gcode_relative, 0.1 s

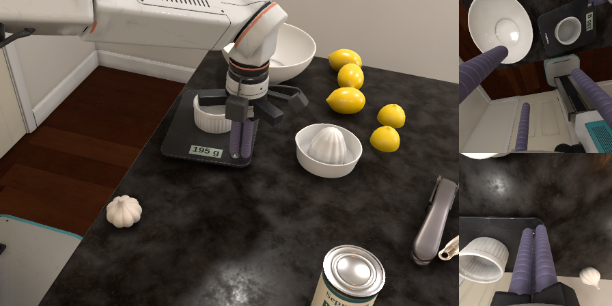R 690 52 45, 0 0 -100, 82 -57 0, 9. L 579 282 298, 0 0 -100, 0 -100 0, 116. Camera 821 -586 602, -17 73 -66, 96 28 6

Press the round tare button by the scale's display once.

T1 G91 G1 X0.2 Y-0.6 Z-2.3 A0.0 B0.0 C0.0 S0.4
